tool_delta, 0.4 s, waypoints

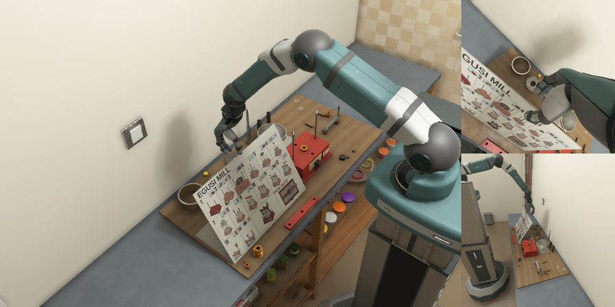R -80 1074 1077, 31 91 -26, -70 41 59, 43, tips 15 17 124, 24 76 125, 6 75 125. Base. Camera 1378, -6 71 70, 100 8 0

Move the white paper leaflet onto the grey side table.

R503500546500500500501t500500500m500500500 B500500500
